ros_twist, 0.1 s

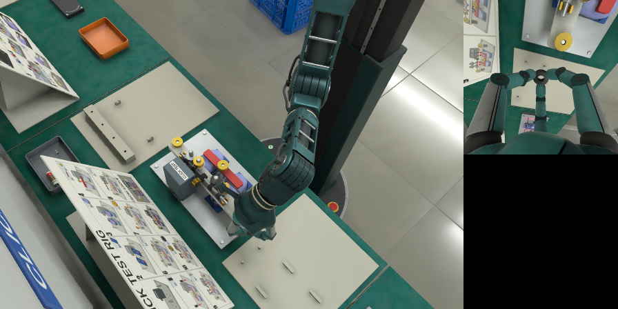R 454 194 122, 1 0 -100, -96 27 -1, 21, tips 0 -19 152, 17 10 152, -16 9 151. Base. Camera 732 405 1051, -35 -37 -86, -76 65 3

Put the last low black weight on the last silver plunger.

twist: {linear: {x: -0.015, y: -0.231, z: 0.050}, angular: {x: 0.01, y: 0.00, z: -1.14}}
gripper: {position: 0.007}
thumb: {thumb_x: 0.000, thumb_y: 0.000, thumb_z: 0.000}
index: {index_x: 0.000, index_y: 0.000, index_z: 0.000}
middle: {middle_x: 0.000, middle_y: 0.000, middle_z: 0.000}
cmd_vel: {linear: {x: 0.000, y: 0.000}, angular: {z: 0.00}}
